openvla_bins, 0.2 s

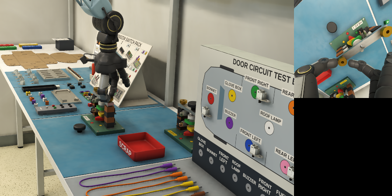R -135 0 1520, -1 93 37, 24 -36 90, 27, tips 0 -26 157, 30 125 157, 0 24 160, -30 125 157. Base. Camera 564, 4 -96 -28

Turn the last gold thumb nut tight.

127 128 128 131 67 109 44 128 128 128 128 128 128 128 128 128 128 128 128 128 128 128
